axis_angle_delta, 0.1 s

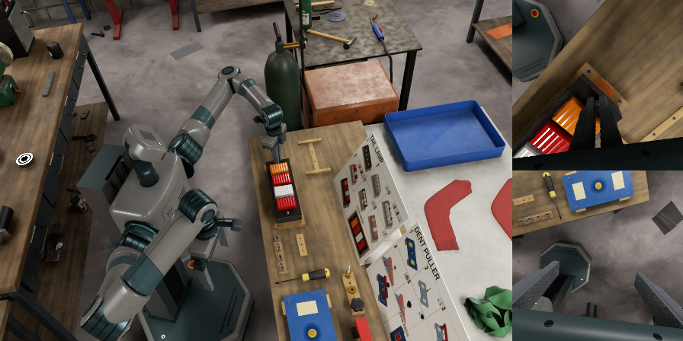R 417 -298 446, 0 0 -100, 0 -100 0, 128. L 381 434 77, 1 0 -100, 25 97 0, 7. Base. Camera 805 -856 1541, -25 62 -75, 96 26 -11

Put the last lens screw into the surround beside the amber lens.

right position: 0.0 0.0 0.0; rotation: 0.33 0.94 0.03 0.1
left position: 0.0 0.0 0.1; rotation: -0.17 0.96 0.21 0.1; gripper: 2.2
base: 0.0 0.0 0.0
